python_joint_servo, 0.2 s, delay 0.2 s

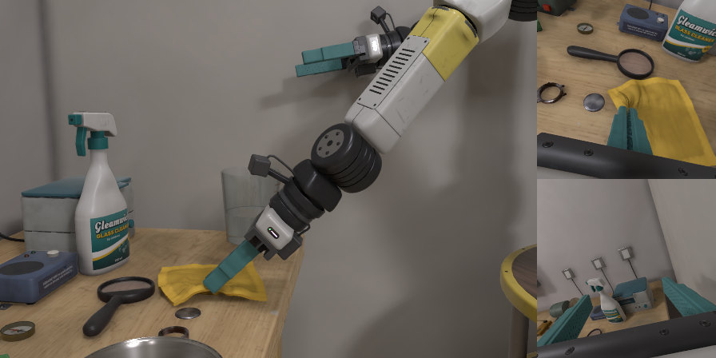R joints 57 -7 0 131 106 53 54, 502 -465 1235, 98 -8 -17, -11 -98 -17, 110. L joints -57 54 -39 105 146 14 58, 711 -151 909, 68 -21 -70, -29 -96 0, 3. Camera 755 584 1184, -16 -97 -17, -99 17 0
right.servo_j([0.992, -0.118, -0.007, 2.288, 1.855, 0.924, 0.937])
right.gripper.move(0.110)
left.servo_j([-0.997, 0.946, -0.685, 1.827, 2.545, 0.239, 1.018])
left.gripper.move(0.003)

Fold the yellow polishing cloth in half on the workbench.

left.servo_j([-1.008, 0.943, -0.685, 1.817, 2.548, 0.211, 1.022])
left.gripper.move(0.000)
